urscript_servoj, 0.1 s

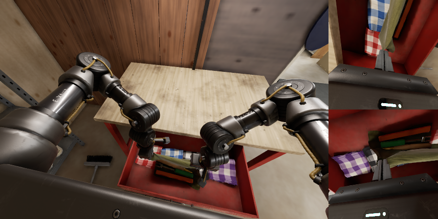R joints 83 10 -124 128 -64 -31 24, 324 -116 814, 7 6 -100, -1 100 5, 2. L joints 86 13 -119 130 -68 -27 114, 342 123 843, 7 -5 -100, -100 -1 -7, 1. Torso joints 767. Base. Camera 126 14 1458, 63 12 -77, 18 -98 0
servoj([1.4551, 0.1751, -2.1620, 2.2406, -1.1128, -0.5465, 0.4117]) # right
rq_move(250) # right
servoj([1.5010, 0.2331, -2.0699, 2.2697, -1.1841, -0.4634, 1.9823]) # left
rq_move(253) # left
set_torso([0.767])
set_base([0.000, 0.000, 0.0000])

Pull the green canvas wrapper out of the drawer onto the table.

servoj([1.4523, 0.2206, -2.1413, 2.2478, -1.0790, -0.5039, 0.3522]) # right
rq_move(255) # right
servoj([1.5072, 0.2603, -2.0492, 2.2915, -1.1649, -0.4138, 1.9587]) # left
rq_move(255) # left
set_base([0.000, 0.000, 0.0001])
